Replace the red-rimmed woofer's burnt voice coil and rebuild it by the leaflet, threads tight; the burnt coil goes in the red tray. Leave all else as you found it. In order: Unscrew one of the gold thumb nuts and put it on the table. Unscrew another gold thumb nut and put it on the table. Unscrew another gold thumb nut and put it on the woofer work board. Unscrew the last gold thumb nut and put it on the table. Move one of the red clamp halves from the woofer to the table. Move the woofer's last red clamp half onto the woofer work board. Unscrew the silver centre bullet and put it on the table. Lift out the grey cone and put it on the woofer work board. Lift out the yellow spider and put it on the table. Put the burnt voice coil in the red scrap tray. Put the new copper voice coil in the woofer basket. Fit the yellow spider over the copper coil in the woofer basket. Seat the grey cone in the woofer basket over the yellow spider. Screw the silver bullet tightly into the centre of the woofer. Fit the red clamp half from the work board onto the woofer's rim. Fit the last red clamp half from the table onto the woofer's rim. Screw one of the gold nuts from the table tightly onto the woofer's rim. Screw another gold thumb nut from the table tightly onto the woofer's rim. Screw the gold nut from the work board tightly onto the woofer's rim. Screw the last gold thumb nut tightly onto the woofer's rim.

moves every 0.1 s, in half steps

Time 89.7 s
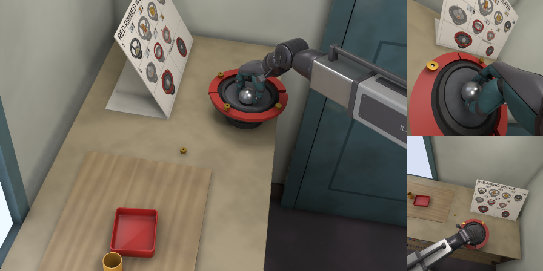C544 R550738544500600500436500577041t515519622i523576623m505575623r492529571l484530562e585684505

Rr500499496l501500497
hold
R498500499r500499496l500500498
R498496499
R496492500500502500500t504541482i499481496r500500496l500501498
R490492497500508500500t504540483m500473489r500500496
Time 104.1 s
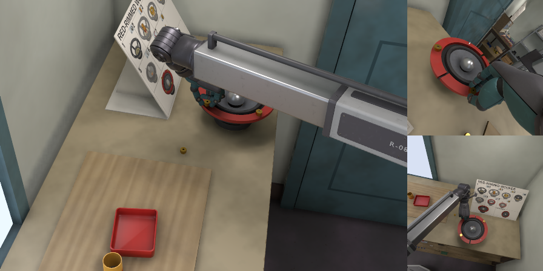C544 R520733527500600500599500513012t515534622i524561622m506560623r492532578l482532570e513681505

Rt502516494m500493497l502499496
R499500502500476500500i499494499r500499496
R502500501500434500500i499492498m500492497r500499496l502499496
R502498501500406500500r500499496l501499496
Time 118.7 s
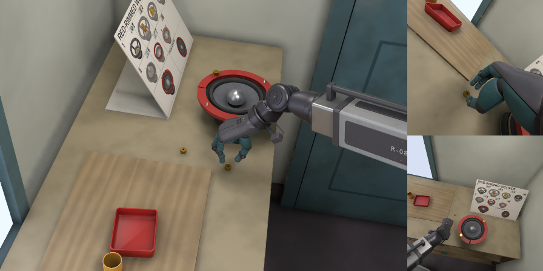C544 R536749491500600500400500503024t515528622i524568623m506567623r491531578l482532570e581691477

R496406503500502500500
R496410509500508500500
R489430532500532500500
R480452559500560500500
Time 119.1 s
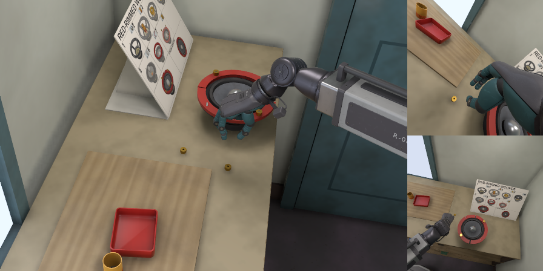C544 R535728494500600500401500514024t515528622i524568623m506567623r491531578l482532570e581676477

R474474576500578500500
R474492585503586499500
R474500590503590499500
R477502593503590499500
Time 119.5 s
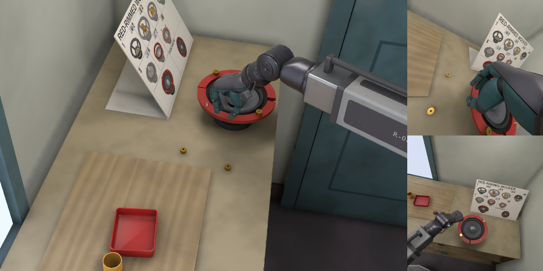C544 R531725511501600498427502569024t515528622i524568623m506567623r491531578l482532570e572673479

R479502594504590500500
R483502596504590500500
R485500595504590500500
R490500595504590497500
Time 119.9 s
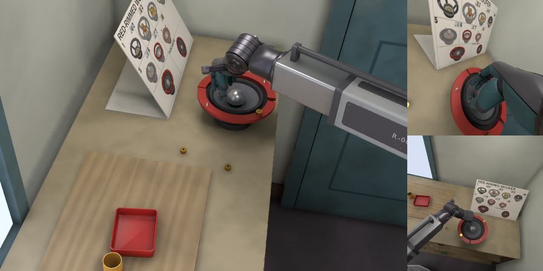C544 R527725532499600499486501599024t515528622i524568623m506567623r491531578l482532570e554673489

R492502596504590497500
R492502599503590499500
R494504599503588499500
R500506593504582497500
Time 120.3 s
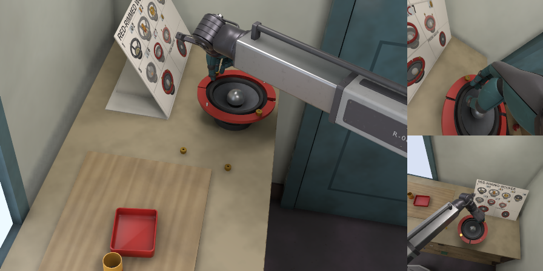C544 R526725552499600499550501587024t515528622i524568623m506567623r491531578l482532570e535673510

R500514569502562496500
R500520542501538498500
R499516520501516498500
hold
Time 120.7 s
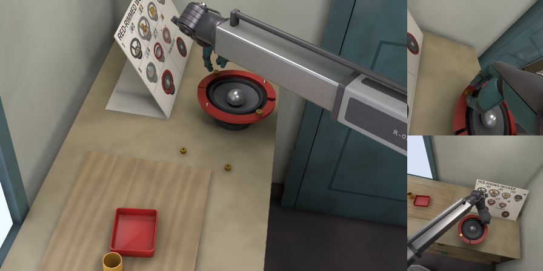C544 R527728563500600500575500566024t515528622i524568623m506567623r491531578l482532570e526677524

R500502500500500500500
hold
Rt500501500i500501500m500499500
R500510500i500502501
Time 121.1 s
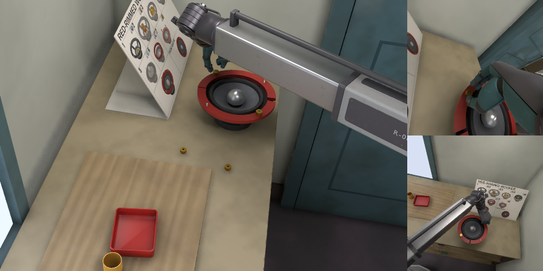C544 R527729563500600500575500566024t515528622i524568623m506567623r491531578l482532570e526677524

R500518500t500507498i500499500m500497499r500500498l501500499
R500520500t499500500i500501500m499500500r500500499l500500501
R500518500t500499500i500498500m499500500l500500501
Rm500501500
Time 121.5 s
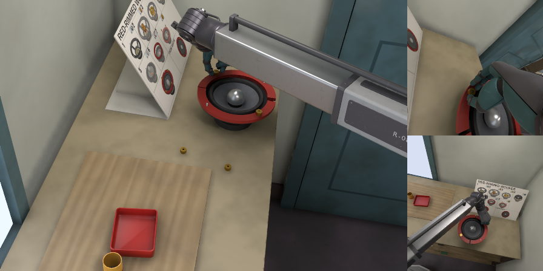C544 R527733563500600500575500566022t515530621i524568623m506566623r491532578l482532570e526680524

Ri500498500
Rt500501500i500498500m501499500
Rt500504500i500495499m500496500
Ri500495499
Rt500504500i500495499m500496500
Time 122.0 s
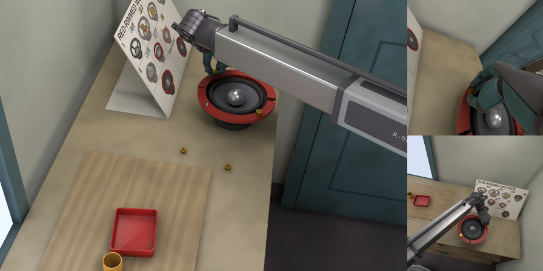C544 R527733563500600500575500566016t515532622i524563622m506563623r491532578l482532570e526681524

R500502500t500504500i500498500m500496500
hold
Rt500499500i500499500m500500501
R497500501i500498500m500501500
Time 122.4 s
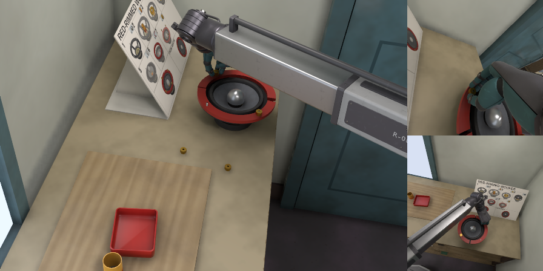C544 R527733563500600500575500566013t515533622i524562622m506561623r491532578l482532570e527681524

hold
Rt500506498i499500500m500496498l501500500
R500500500t501514495i499496499m500492497r500499496l501500497
Rt502522491i498492497m499488495l502499496
R500500500500494500500i499491497m499488495r500499496
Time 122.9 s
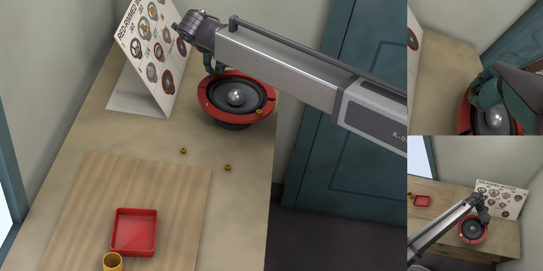C544 R527733563500600500575500566011t515535621i523561622m507561623r492531576l482532569e526681524

R500500500500454500500r500499496l502499496
R502498501500412500500r500499496l501499496
R502498501499394502500r500499496
R502498501500398500500r500499496l501499496
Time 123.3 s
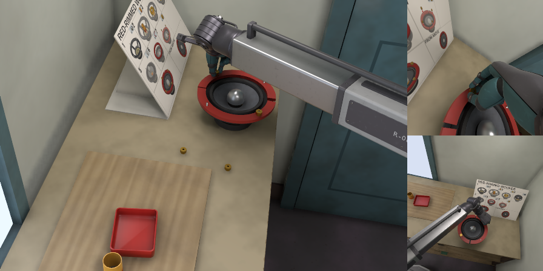C544 R527733563500600499530501595008t517536621i524559622m506559622r492530572l483530563e540681518

R500498500502436501500r500499496l501500496
R499498502
Rt499519492r500499496
Rm500491496r500500496l500501498
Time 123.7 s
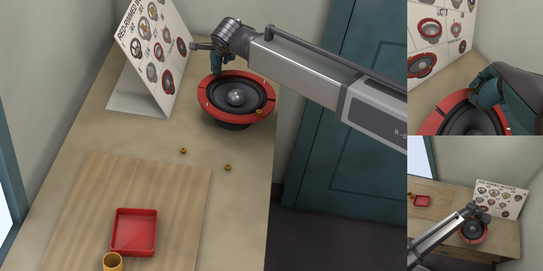C544 R527733563500600500502500600008t517536621i524559622m506558622r492529568l484530559e547681516

R499498502500492500500
R499500502498456499500
R499500502497416501500t498519492r500500497
R499498502497398501500
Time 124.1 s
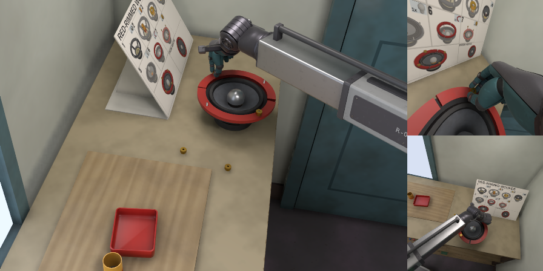C544 R527733563501600500479501598007t517536621i524559622m506559622r492529566l483531557e555680518

R499498502499394502500
R499500502499396502500
R499500502496396503500
R499500502496392503500
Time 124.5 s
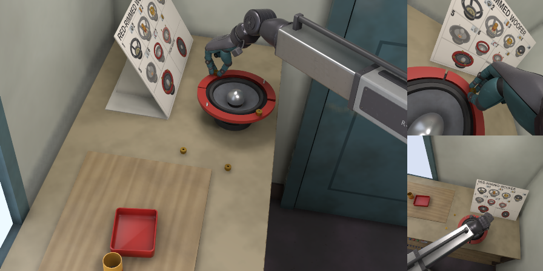C544 R528733563502600500411501546008t516536621i524559622m506559622r492529565l483531557e567680532

R496500503496392503500
R496500503497392501500
R497498501497400501500t498514494i499495499m500493497
R497498501496436503500t499505498i500498500m500498499r500500499
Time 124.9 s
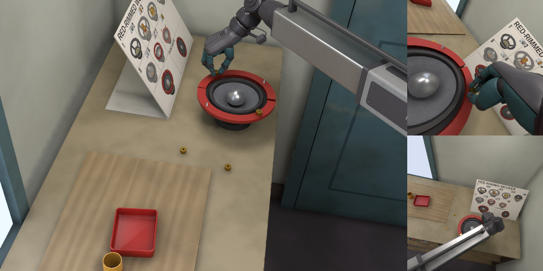C544 R528733563501600502405501470008t516536621i524559622m506559622r492529565l483531557e565680552

Rt500499500i500501500m500501500r500500501
Rr499500500
Ri500501500m500501500r500500499
Rt499500500i500501500m500501500r500500499
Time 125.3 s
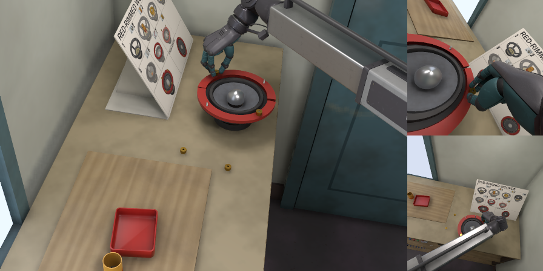C544 R527733563499600500408500461011t517534622i524561622m506560623r492529565l483531557e564680555

Rt499498500i500503500m500504500
Rt499497499i500503500m500505500
Rm500503500
Rt500497500m500502500r500500502l500500502
Ri500502500m500502500r500500505
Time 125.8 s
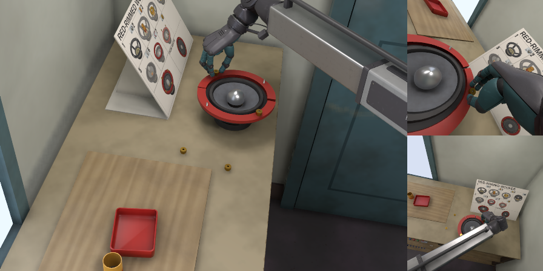C544 R527733563500600500408500461018t516531621i524564622m506564623r492529565l483531557e564680556

Rt499498501r499502509l499500508
Rm501501500l500499508
Rr499502507l500501509
Ri500501501r500501503l500501503
